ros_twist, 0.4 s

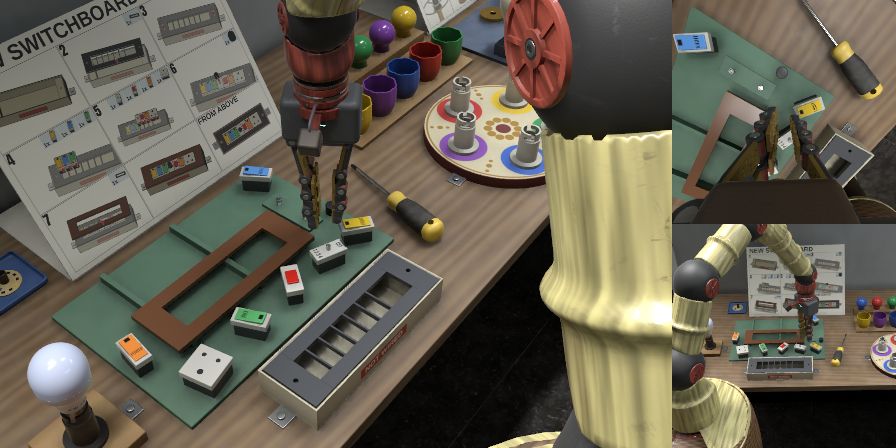R 567 -284 855, -1 0 -100, -79 -62 1, 16. Camera 27 243 1533, 51 -52 -68, -72 -69 -1

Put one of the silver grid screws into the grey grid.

twist: {linear: {x: 0.088, y: -0.016, z: 0.000}, angular: {x: 0.00, y: 0.00, z: 1.40}}
gripper: {position: 0.016}
